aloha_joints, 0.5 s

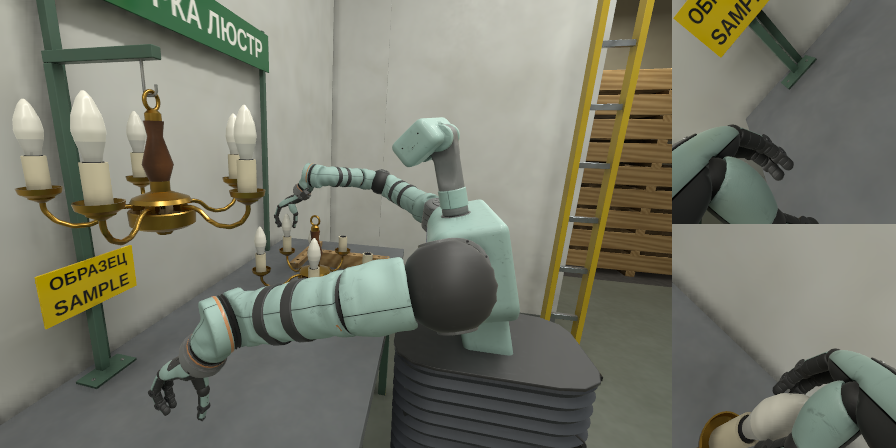R joints 106 71 -74 98 100 -88 84, 623 -217 211, 0 0 -100, 100 -6 0, 40, tips 9 13 104, 21 66 105, 5 65 105. L joints 49 113 -53 108 104 -37 30, 498 482 86, 0 -1 -100, -100 0 0, 45, tips 12 -10 104, 20 -68 105, 6 -68 105. Torso joints 154. Base. Camera 162 852 498, 25 -94 -24, -97 -26 2
[0.858, 1.978, -0.921, 1.876, 1.813, -0.653, 0.520, 0.56, 0.012, -0.010, 0.104, 0.020, -0.068, 0.105, 0.006, -0.068, 0.105, 1.859, 1.239, -1.287, 1.712, 1.748, -1.541, 1.470, 0.49, 0.009, 0.013, 0.104, 0.021, 0.066, 0.105, 0.005, 0.065, 0.105, 0.154, 0.000, 0.000, 0.000]

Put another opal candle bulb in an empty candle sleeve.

[0.858, 1.979, -0.922, 1.877, 1.813, -0.652, 0.520, 0.56, 0.012, -0.011, 0.104, 0.020, -0.069, 0.105, 0.005, -0.068, 0.105, 1.880, 1.240, -1.282, 1.701, 1.776, -1.563, 1.465, 0.56, 0.012, 0.011, 0.104, 0.021, 0.068, 0.105, 0.005, 0.068, 0.105, 0.154, 0.000, 0.000, -0.001]
